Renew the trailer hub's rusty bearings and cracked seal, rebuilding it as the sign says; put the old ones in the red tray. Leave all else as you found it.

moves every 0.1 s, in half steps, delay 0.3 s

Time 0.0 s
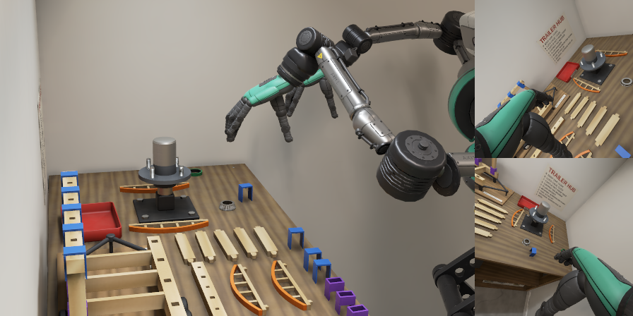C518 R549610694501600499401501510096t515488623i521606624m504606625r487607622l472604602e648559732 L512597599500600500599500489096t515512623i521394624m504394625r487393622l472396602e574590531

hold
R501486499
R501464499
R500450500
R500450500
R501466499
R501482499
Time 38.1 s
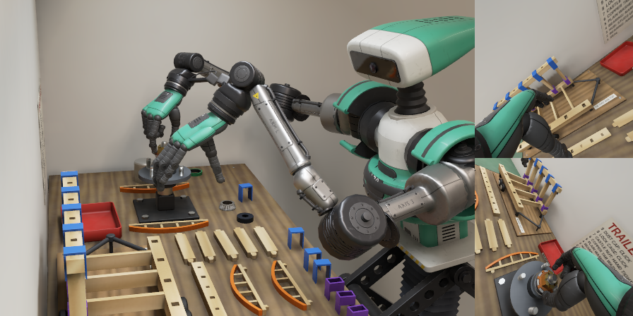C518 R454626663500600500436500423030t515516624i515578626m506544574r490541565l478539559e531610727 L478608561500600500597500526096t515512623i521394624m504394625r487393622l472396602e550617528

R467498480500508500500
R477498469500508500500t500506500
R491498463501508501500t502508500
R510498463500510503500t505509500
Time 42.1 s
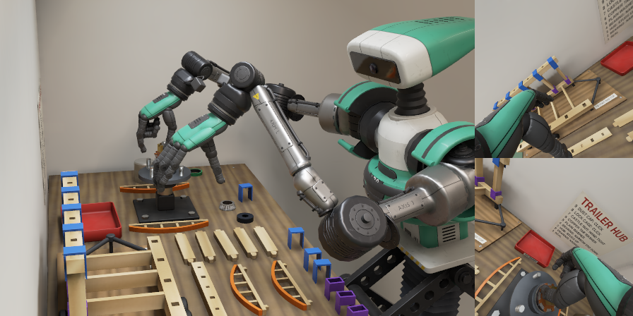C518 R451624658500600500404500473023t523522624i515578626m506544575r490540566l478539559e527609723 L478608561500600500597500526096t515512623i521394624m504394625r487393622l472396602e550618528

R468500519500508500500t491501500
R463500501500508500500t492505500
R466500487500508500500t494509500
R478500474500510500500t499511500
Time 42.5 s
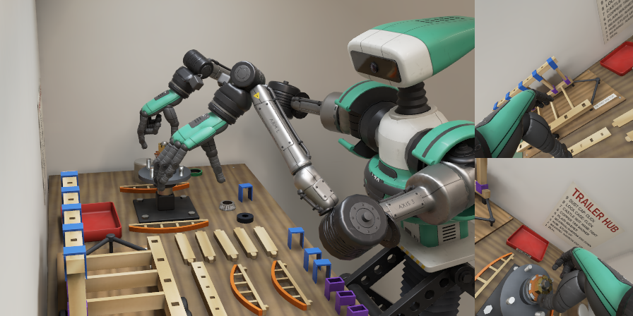C518 R449624665500600500402500479038t520507625i515578626m506544575r490540566l478539559e530608726 L478608561500600500597500526096t515512623i521394624m504394625r487393622l472396602e550617528

R493500463500510500500t504512500
R510498463500510500500t508510500
R525500465500508500500t513506501
R538500478501510501500t514497502
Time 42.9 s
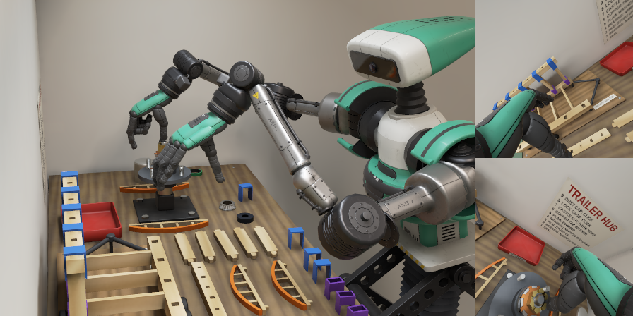C518 R443625663501600500401501485033t505513624i515578626m506544575r490540566l478539559e526608722 L478608562500600499597500526096t515512623i521394624m504394625r487393622l472396602e550617528

R544502495501510501500t512489503
R537504519500510500500t506485502
R526502536500510500500t501486501
R508500541500510500500t497489500
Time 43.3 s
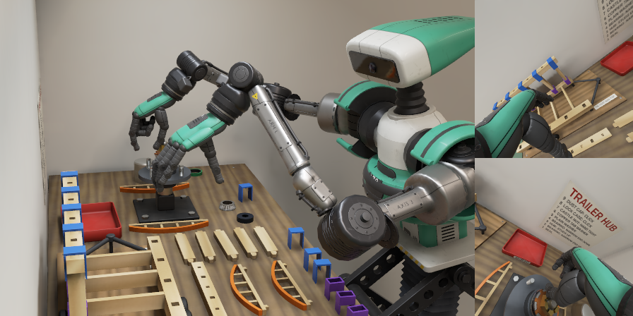C518 R447624658500600500400500491016t518529623i515578626m506544575r490540566l478539559e524608720 L478609561500600500597500526096t515512623i521394624m504394625r487393622l472396602e550617528

R493500540500510500500t494493500
R478500532500510500500t492497500
R468500519500508500500t491502500
R465500502500508500500t493507500
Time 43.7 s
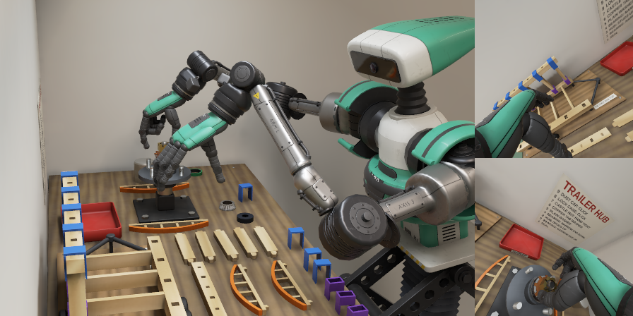C518 R451624664500600500400500497034t524511624i515578626m506544575r490540566l478539559e528608724 L478608561500600500597500526096t515512623i521394624m504394625r487393622l472396602e550617528

R467500488500508500500t496511500
R479500472500510500500t501513500
R492498462500510500500t506512500e480492475
R510498460500510500500t510509501
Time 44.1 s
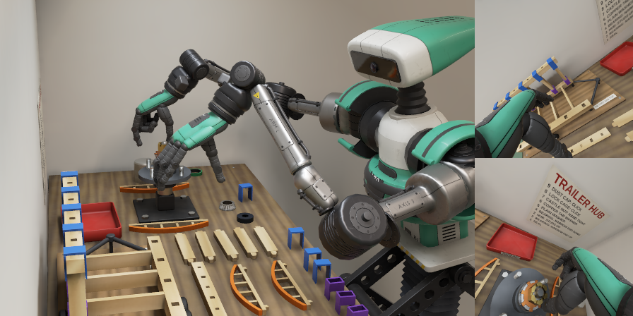C518 R446624667500600500400500503039t510506624i515578626m506544575r490540566l478539559e527608723 L478608562500600499597501526096t515512623i521394624m504394625r487393622l472396602e550617528

R525500465500510500500t512501501
R538502483500510500500t510493502
R541502500501508501500t505489502
R528500508500506500500t501490501
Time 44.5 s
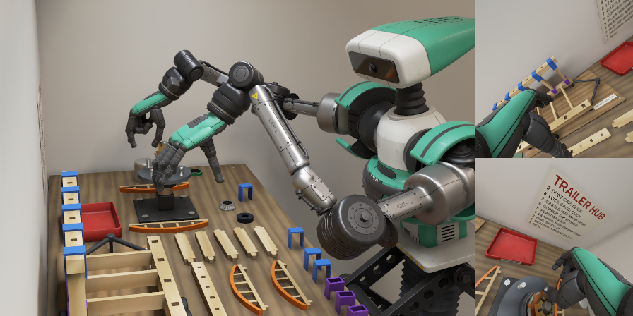C518 R444624661500600500400501510017t512529623i515578626m506544575r490540566l478539559e523607718 L478609561500600499597500526096t515512623i521394624m504394625r487393622l472396602e550618528

Rt498492500
Rt496495500
Rt496499500
Rt496502500
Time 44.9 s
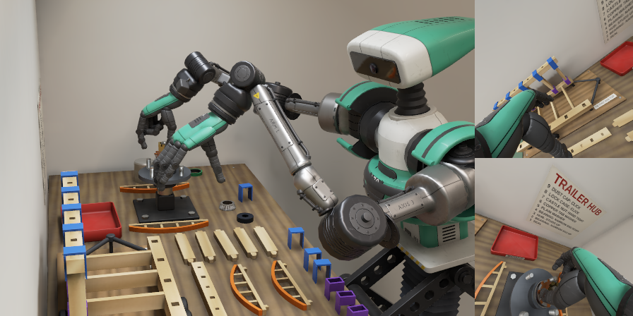C518 R450624660500600500401500515029t520517625i515578626m506544575r490540566l478539559e524607720 L478608561500600500597501526096t515512623i521394624m504394625r487393622l472396602e550618528

R501498501
Rt498503500
Rt498503500
R500500503
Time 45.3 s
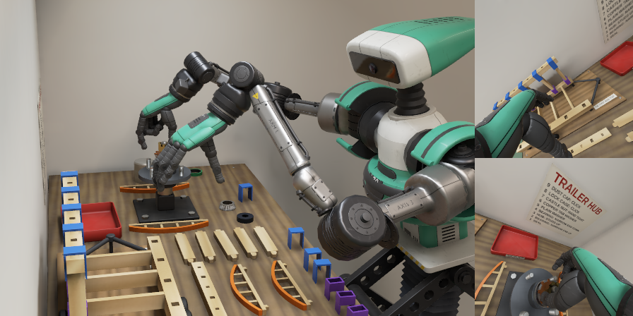C518 R450624660501600500401501515031t516514625i515578626m506544575r490540566l478539559e524607720 L478608561500600500597500526096t515512623i521394624m504394625r487393622l472396602e550618528

R506500514500504500500t497504499
R512500528500506500500
R505498538500508500500
R491498538500508500500t497506499
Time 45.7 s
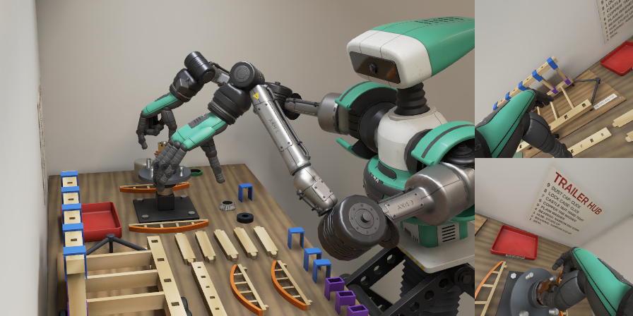C518 R450624660501600500401501515031t516514625i515578626m506544575r490540566l478539559e524607720 L478608561500600500597500526096t515512623i521394624m504394625r487393622l472396602e550618528

R477500530500510500500
R468502516500510500500t501505500
R466500498500508500500t502503500
R468498484501508501500t504502500
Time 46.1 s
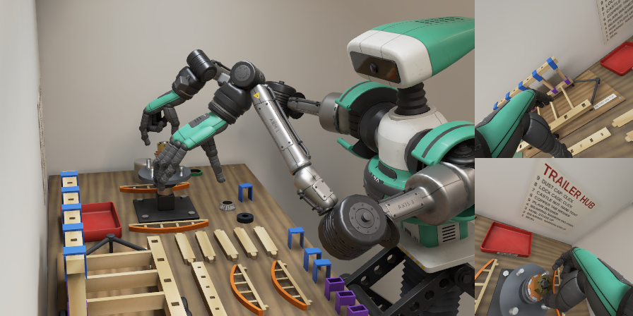C518 R451624668500600500402500520030t512516624i515578626m506544575r490540566l478539559e527607723 L478608562500600500597500526096t515512623i521394624m504394625r487393622l472396602e550618528

R482498472501508501500
R496500463500510500500t505498501
R513500466500510500500t505494501
R528500471500510500500t505490502
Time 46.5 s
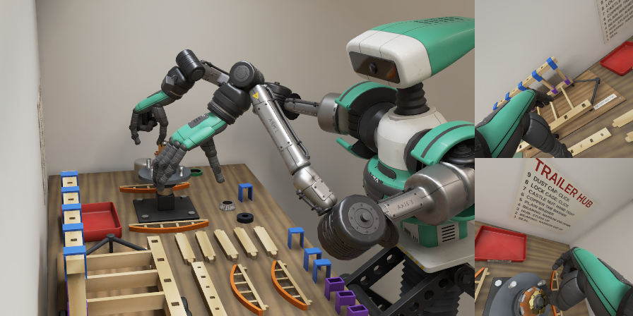C518 R444624667500600500404500526023t511522623i515578626m506544575r490540566l478539559e524607720 L478608562500600499597500526096t515512623i521394624m504394625r487393622l472396602e550618528

R538500489501510501500t501487502
R540500505501508501500t498489501
R532500522500508500500t497493500
R526500528499508499500t496497500
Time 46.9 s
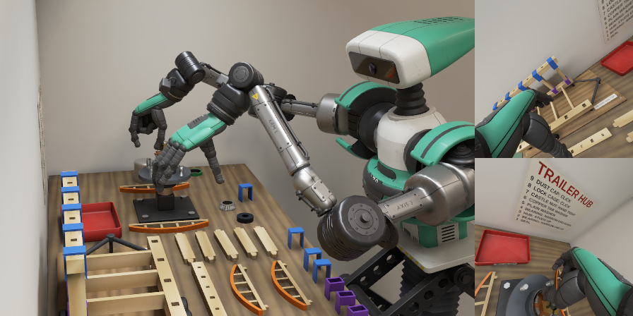C518 R446624661500600500405501533025t519520624i515578626m506544575r490540566l478539559e521607715 L478609561500600500597500526096t515512623i521394624m504394625r487393622l472396602e550618528

R522500512e510494512
R521502490501502499500t498502500e503494503
R515502484t499504500
Rt500505500
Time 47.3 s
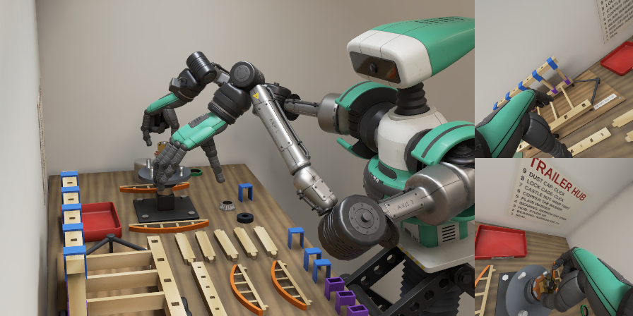C518 R453624665500600499408500538034t516511625i515578626m506544575r490540566l478539559e523608719 L478608561500600500597500526096t515512623i521394624m504394625r487393622l472396602e550618528

hold
R500498500
hold
hold
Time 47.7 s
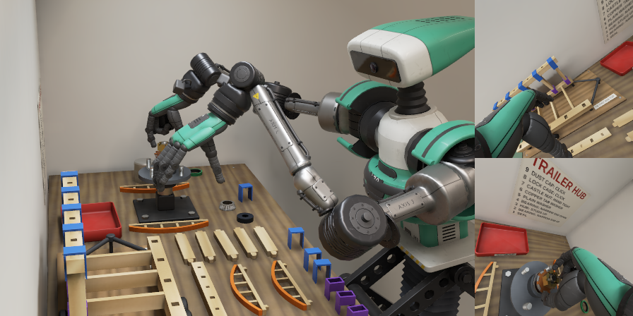C518 R455624663500600500408500538031t515515625i515578626m506544575r490540566l478539559e524607719 L478608561500600500597500526096t515512623i521394624m504394625r487393622l472396602e550617528

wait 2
Rt500503500i500497500
Rt500505500i500495500
Ri500495500
Rt500505500i500494500
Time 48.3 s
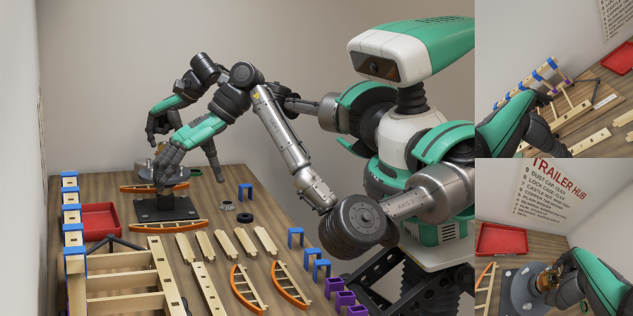C518 R455624663501600500408500538029t515516625i515578626m506544575r490540566l478539559e524607719 L478608561500600500597500526096t515512623i521394624m504394625r487393622l472396602e550617528

Rt500505500i500494500
Rt500506500i500494500
Rt500506500i500494500
Rt500503500i500496500
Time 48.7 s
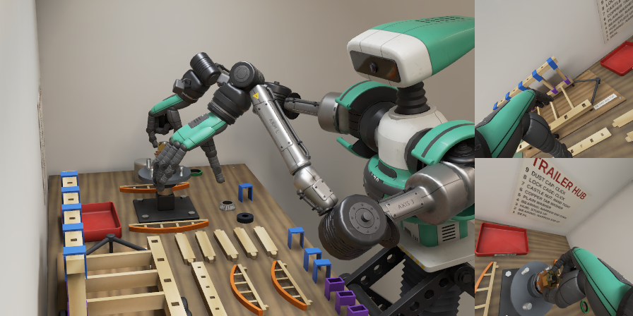C518 R455624663501600500408500538020t515522625i516571626m507544575r490540566l478539559e524607719 L478608561500600500597500526096t515512623i521394624m504394625r487393622l472396602e550617528

Rt500507498i500493498m500500499
Rt501514496i502487496m500500497r500500497l501501498
R500500500500494500500t501519494i502482494
R500500500500458500500m500500497r500500497l501501497
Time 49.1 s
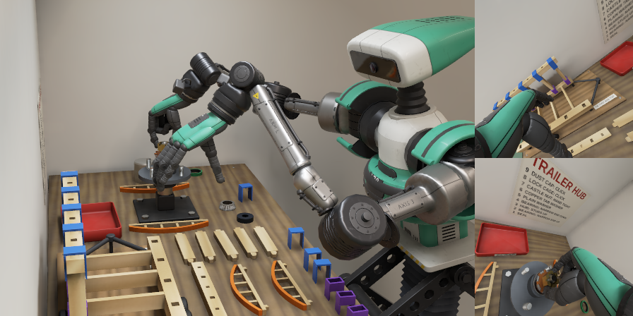C518 R455624663500600500408500538015t515525625i515568626m507544574r490540566l478539559e524607719 L478608561500600500597500526096t515512623i521394624m504394625r487393622l472396602e550617528

R500498500500418500500t501518495i503482495m500500497r500500497
R501498501499394501500m500500497r500500497l500500498
R501498501499388501500i503482494m500500497r500500497l500500498
R501498501499388501500
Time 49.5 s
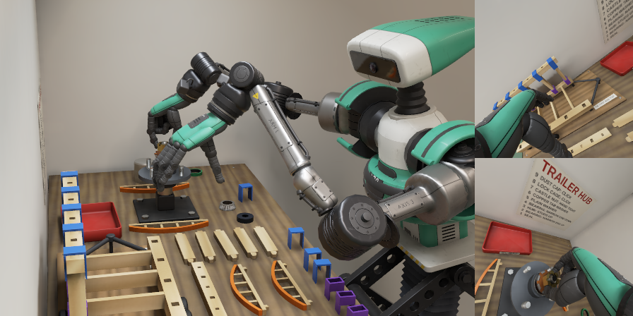C518 R455624663501600500404501529013t515527624i515566625m507544572r490540563l479540557e525607721 L478608561500600500597500526096t515512623i521394624m504394625r487393622l472396602e550617528

R500498500499394501500m500500497r500501497l500501498
R500492500499430501500e500500500
R501488499m500500497l500501498
R503490500499494499500m500500497r499501498l500501498
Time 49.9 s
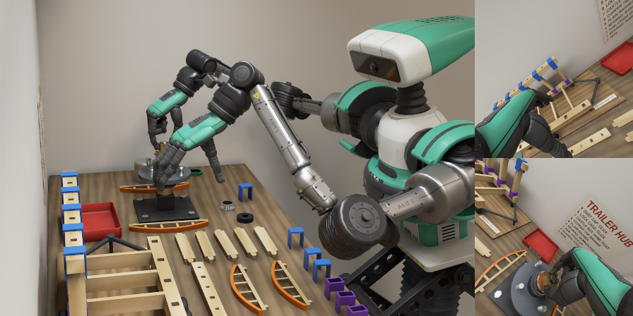C518 R455624663501600501414501449013t515527624i515566625m507544568r490540560l479540554e532609728 L478608561500600500597500526096t515512623i521394624m504394625r487393622l472396602e550617528

hold
hold
R500478500m500501499r500502499
R503456503
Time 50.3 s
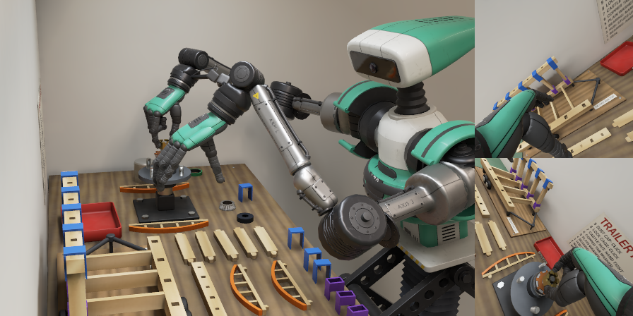C518 R455623663501600500428500431013t515527624i515566625m507544564r490541557l478542552e532609728 L478608561500600500597500526096t515512623i521394624m504394625r487393622l472396602e550617528

R513448512500496500500
R526462528501490501500
R538480547501480501500
R547496558500472500500
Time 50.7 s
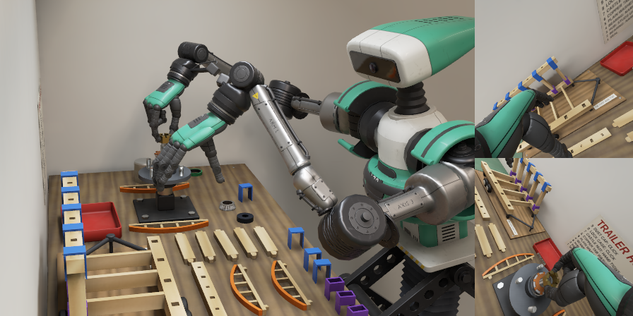C518 R455619663501600500427501431014t515527624i515566625m507545563r490543556l478542551e531608727 L478608561500600500597500526096t515512623i521394624m504394625r487393622l472396602e550617528

R551512562499466499500
R548524560500464500500
R544538553500464500500
R538552544500464500500
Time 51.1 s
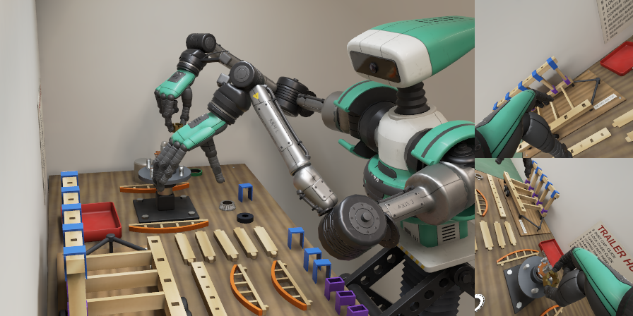C518 R463615673500600500439500421014t515527624i515566625m507545563r490543556l478542551e536607732 L478608561500600500597500526096t515512623i521394624m504394625r487393622l472396602e550617528

R532564539500464500500
R525570532500464500500
R522572526501464499500
R519574524501464499500
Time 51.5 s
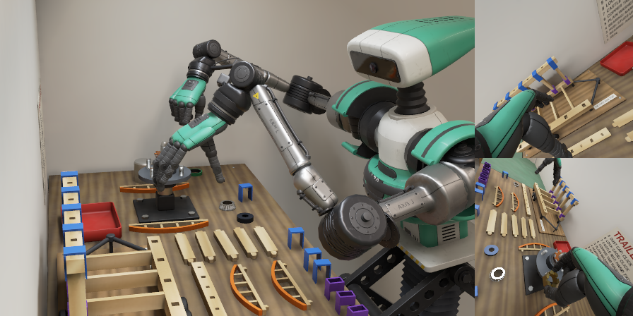C518 R471623683500600500460500408014t515527624i515566625m507545563r490543556l478542551e547607739 L478608561500600500597500526096t515512623i521394624m504394625r487393622l472396602e550617528

R516576521500464500500
R516576521500464500500
R515576519500464500500
R515574519500464500500
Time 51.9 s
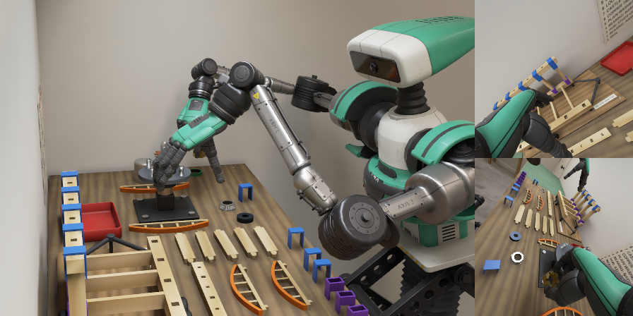C518 R475638688500600500484500401014t515527624i515566625m507545563r490543556l478542551e552606742 L478608561500600500597500526096t515512623i521394624m504394625r487393622l472396602e550617528

R513568515500464500500
R510554512500468500500
R506530508500478500500
R503510503
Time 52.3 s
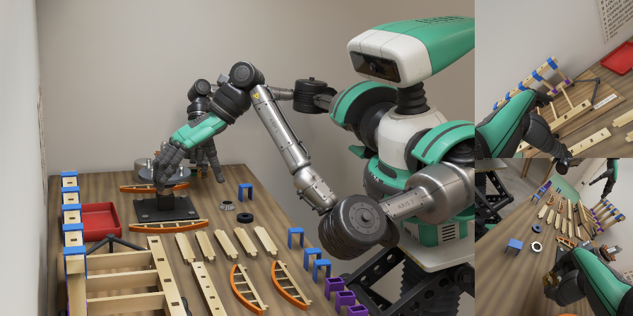C518 R478652692500600500506500400014t515527624i515566625m507545563r490543556l478542551e552608742 L478608561500600500597500526096t515512623i521394624m504394625r487393622l472396602e550617528

hold
hold
hold
hold
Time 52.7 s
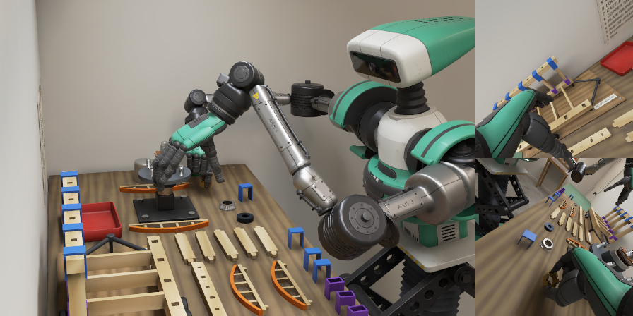C518 R480659693500600499522499402014t515527624i515566625m507545563r490543556l478542551e550610741 L478608561500600500597500526096t515512623i521394624m504394625r487393622l472396602e550617528

hold
R501512501
R501524501
R500532500
R500528500
R500518500
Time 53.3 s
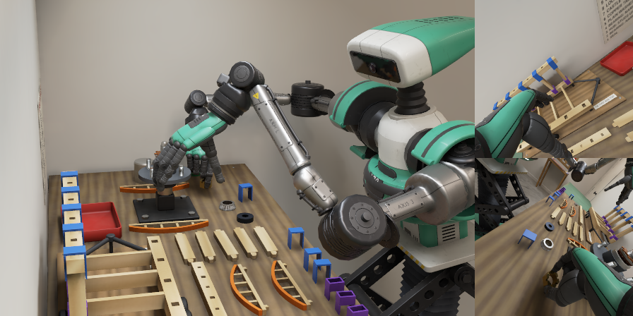C518 R480661693500600499522499402014t515527624i515566625m507545563r490543556l478542551e550610741 L478608561500600500597500526096t515512623i521394624m504394625r487393622l472396602e550617528

hold
R500500500
hold
hold
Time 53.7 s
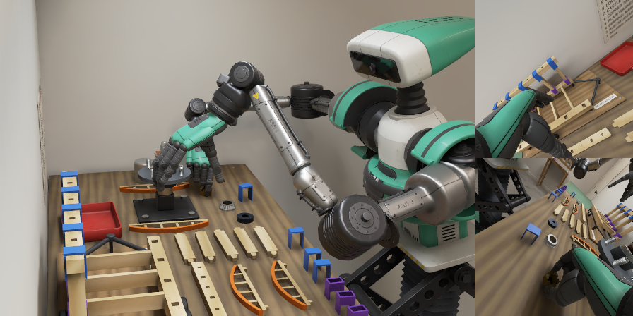C518 R480665694500600499521499402014t515527624i515566625m507545563r490543556l478542551e550611741 L478608561500600500597500526096t515512623i521394624m504394625r487393622l472396602e550617528

R500502500
R500504500
hold
hold
R500500500
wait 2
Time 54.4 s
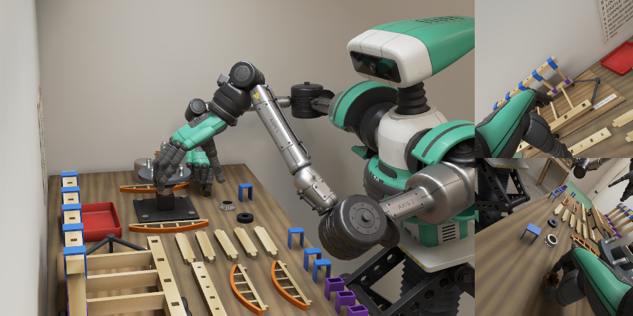C518 R480666694500600499521499402014t515527624i515566625m507545563r490543556l478542551e550611741 L478608561500600500597500526096t515512623i521394624m504394625r487393622l472396602e550617528

hold
Rt500518495
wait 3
Rt501513497i502487497
Rt500504499i500496499
R500502500t500499500i500501500
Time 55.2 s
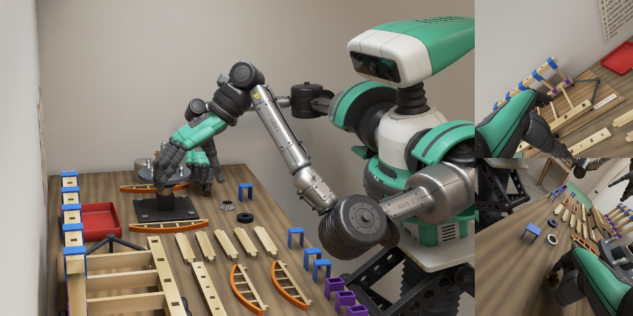C518 R480666694500600499521499402014t515527624i515566625m507545563r490543556l478542551e550611741 L478608561500600500597500526096t515512623i521394624m504394625r487393622l472396602e550617528

Rt500499500i500501500
Rt500498500i500501500
Rt500497500i500502500
Rt500493500i500506500m500499502r500499502l500499501
Rt500486500i500513500m500499506r500498504l501498503
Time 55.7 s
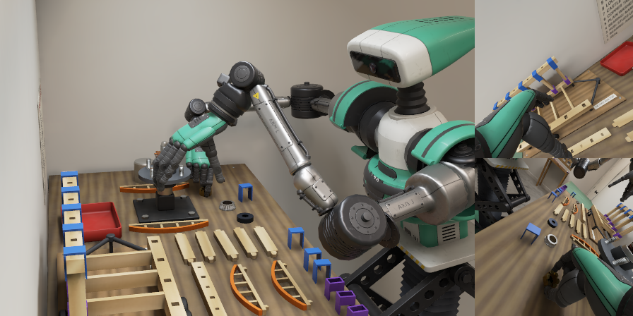C518 R480666693500600499521499402016t515526624i515568625m507545563r490543556l478542551e550611741 L478608561500600500597500526096t515512623i521394624m504394625r487393622l472396602e550617528

Rt501480499i501519499r500497505l501497504
Rt501481499i501518499m500500506r500499506l501499505
Rt501487499i500508500m499500506l500499504
Ri499498500r500500504
Rt500504501m500500503l500500502
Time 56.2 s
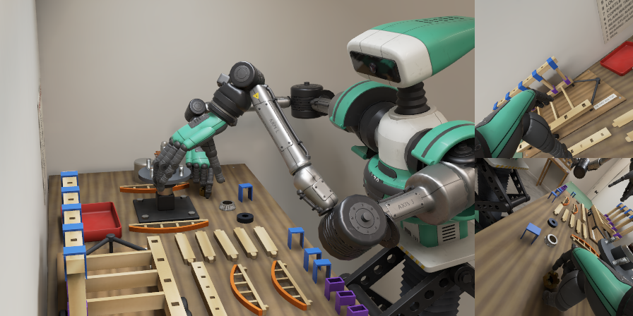C518 R480666693500600499521499402029t515517624i515577626m507544566r490541558l478540553e550612741 L478608561500600500597500526096t515512623i521394624m504394625r487393622l472396602e550617528

Rt499507501i500495500r500500502
Rt499507501l501500502
Rt499506500r500500501
Rt500505500l500500501
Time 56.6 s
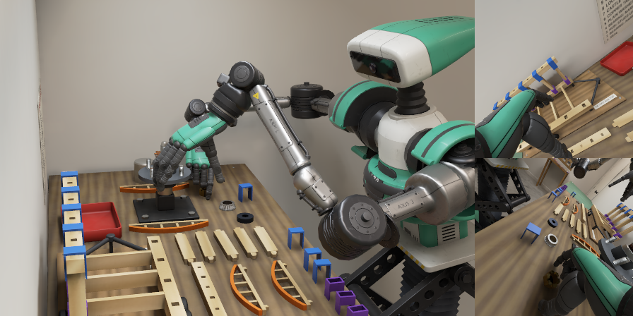C518 R480666693500600499521499402048t516502624i515587625m506544573r490540565l478539558e550612741 L478608561500600500597500526096t515512623i521394624m504394625r487393622l472396602e550617528

hold
Rt500503500
hold
R500494500
R500472500t501502500
R501446499t501500500
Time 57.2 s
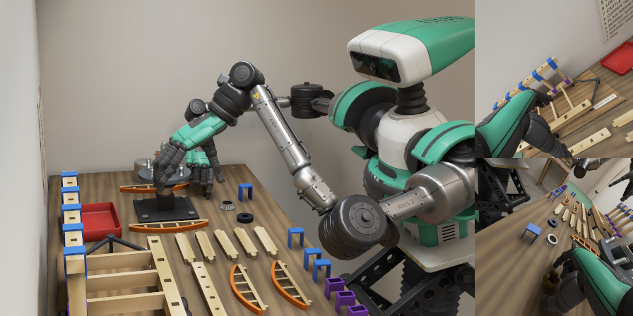C518 R480666694500600500521500402039t515510624i515584625m506544574r490540566l478539560e550611741 L478608561500600500597500526096t515512623i521394624m504394625r487393622l472396602e550617528

R498424496501502499500t500499500
R493414490501508496500t500498500
R484408482500516492500
R478404474497524486500
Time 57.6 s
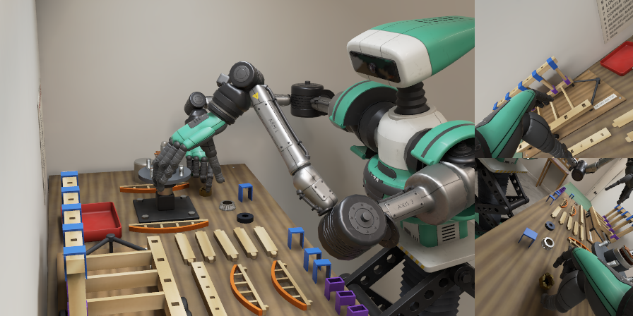C518 R480659693500600499521499402038t515511624i515584625m506544574r490540566l478539560e550611741 L478608561500600500597500526096t515512623i521394624m504394625r487393622l472396602e550617528

R474402470497530483500
R472402468498530482500
R471404464500530483500
R466410460498530484500e445484459
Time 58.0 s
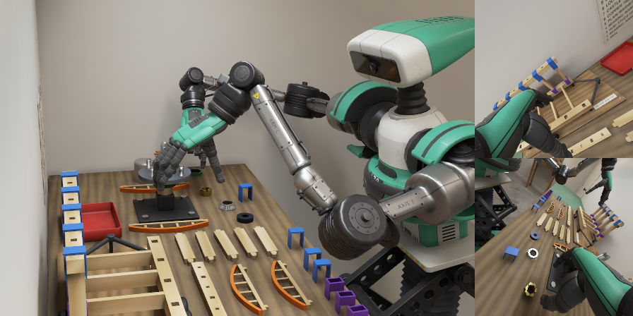C518 R477643690506600499512498401039t515510624i515584625m506544574r490540566l478539560e546611738 L478608561500600500597500526096t515512623i521394624m504394625r487393622l472396602e550617528

R455426449498530484500
R445446436498530484500
R437472427500530483500
R436492425498530484500
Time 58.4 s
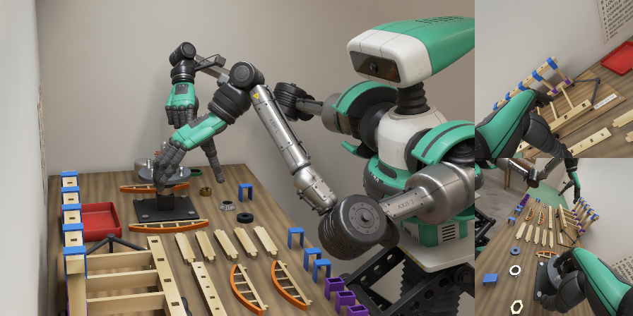C518 R470622682518598495487497401039t515510624i515584625m506544574r490540566l478539560e535610731 L478608561500600499597500526096t515512623i521394624m504394625r487393622l472396602e550617528

R446504438498530484500
R459506456498528487500
R480504478498518493500
R494502492
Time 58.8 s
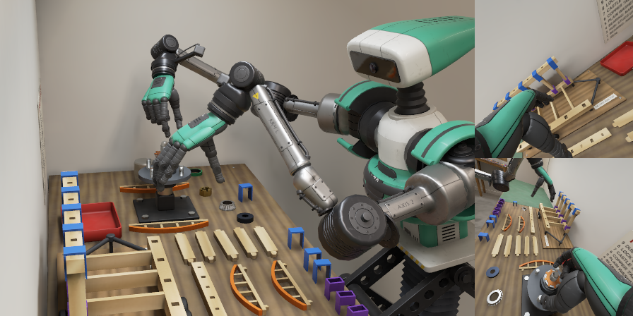C518 R458616667528595490467499406039t515510624i515584625m506544574r490540566l478539560e523607718 L478608561500600500597500526096t515512623i521394624m504394625r487393622l472396602e550617528

R500502500500502500500
hold
hold
R501502501
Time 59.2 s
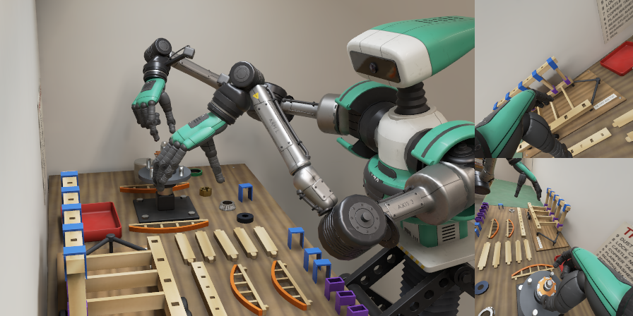C518 R455617663531594486458501409039t515510624i515584625m506544574r490540566l478539560e520607714 L478608561500600500597500526096t515512623i521394624m504394625r487393622l472396602e550617528

R500514503499506501500
R500528503499512501500
R500540503499514501500
R500542503499512501500
R500540503
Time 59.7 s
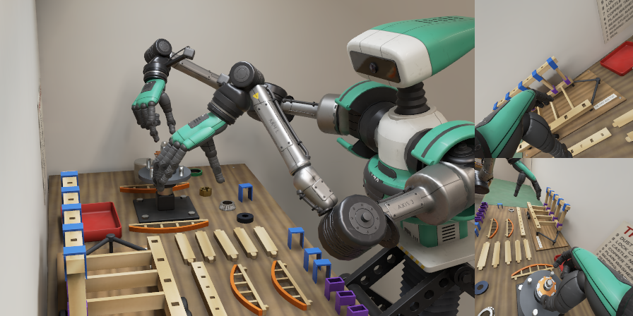C518 R455617663531594486457501410039t515510624i515584625m506544574r490540566l478539560e520608715 L478608561500600500597500526096t515512623i521394624m504394625r487393622l472396602e550617528

R500532500e512508514
R500520500
hold
hold
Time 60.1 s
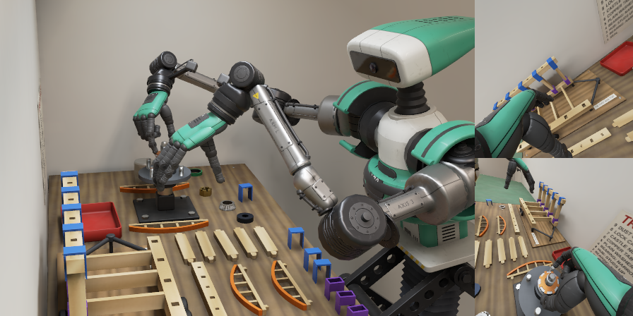C518 R454626663529594482449499414039t515510624i515584625m506544574r490540566l478539560e524612719 L478608561500600500597500526096t515512623i521394624m504394625r487393622l472396602e550617528

hold
Rt500503500i500497500
Rt500505500i500494500
hold
Rt500504500i500495500
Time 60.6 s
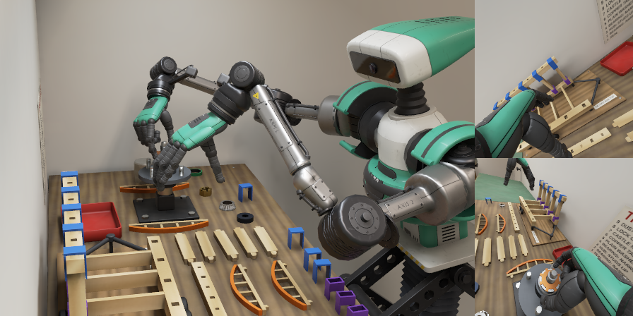C518 R454629664529594482449499414039t515510624i515584625m506544574r490540566l478539560e525612720 L478608561500600500597500526096t515512623i521394624m504394625r487393622l472396602e550618528

Rt500503500i500495500
Rt500503500i500501500
Rt500501500i500499500
Rt500505500i500494500m500500499r500500499l501500499
